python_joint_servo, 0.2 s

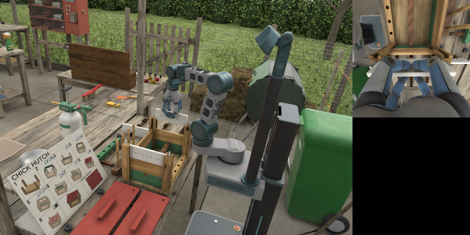R joints -18 40 -19 120 6 78 18, 437 -49 273, 1 -3 -100, 70 -71 2, 15, tips 0 -17 156, 17 0 156, 0 17 156, -17 0 156. Torso joints 584. Base. Camera 4 1245 950, 26 -85 -45, -94 -33 8
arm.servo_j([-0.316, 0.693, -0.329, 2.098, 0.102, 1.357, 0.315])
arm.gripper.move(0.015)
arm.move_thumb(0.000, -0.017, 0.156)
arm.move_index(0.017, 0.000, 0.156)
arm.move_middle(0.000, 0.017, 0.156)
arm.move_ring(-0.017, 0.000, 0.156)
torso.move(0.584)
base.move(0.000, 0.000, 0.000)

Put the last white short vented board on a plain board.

arm.servo_j([-0.317, 0.702, -0.321, 2.154, 0.078, 1.292, 0.331])
arm.gripper.move(0.000)
arm.move_thumb(0.000, 0.004, 0.144)
arm.move_index(-0.016, -0.002, 0.133)
arm.move_middle(-0.001, -0.017, 0.132)
arm.move_ring(0.018, -0.002, 0.131)
